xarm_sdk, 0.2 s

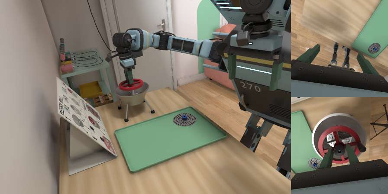R 475 -491 1043, -1 0 -100, -24 -97 1, 38. L 414 124 1185, 0 0 -100, 0 -100 0, 110. Base. Camera 933 425 1442, -45 -77 -45, -82 56 -14
right.set_servo_cartesian([474.7, -490.5, 1043.2, 179.6, 0.6, -13.7])
right.set_gripper_position(293)
left.set_servo_cartesian([414.1, 123.9, 1185.4, 179.9, 0.0, 0.1])
left.set_gripper_position(850)
base.move(0.0, 0.0, 0.0)

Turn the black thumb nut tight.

right.set_servo_cartesian([474.7, -490.5, 1043.4, 179.5, 0.5, -10.7])
left.set_servo_cartesian([414.1, 123.9, 1185.3, 179.9, 0.0, 0.1])
base.move(-0.1, -0.1, 0.0)
